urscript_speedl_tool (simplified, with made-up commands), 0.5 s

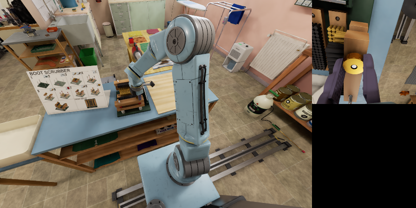R -106 519 461, 0 100 0, 58 0 -81, 27. Base. Head -19 52. Camera 666, 0 78 62, 100 0 0

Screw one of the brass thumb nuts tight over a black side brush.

speedl(in_tool([-0.023, -0.012, 0.000, -0.01, 0.00, 2.07]), a=5)
rq_move(254)
set_base([0.000, 0.000, 0.000])
set_head([0.00, 0.00])
